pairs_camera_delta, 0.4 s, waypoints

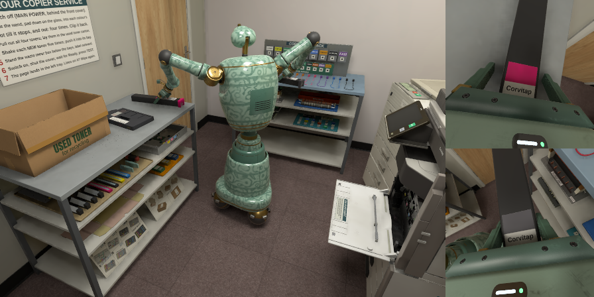R 484 -580 2314, -52 43 74, 63 -39 67, 62. L -491 -372 2127, -63 55 55, 31 -48 82, 100. Base. Camera 1629, 0 -86 -50

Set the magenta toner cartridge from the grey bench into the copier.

R: position x=+0 y=-2 z=-2 rotation rx=+0.2 ry=-0.1 rz=+0.2 grip=-10 | L: position x=+0 y=+0 z=+0 grip=-48 | base forward=+0 left=+0 turn_left=+0.0
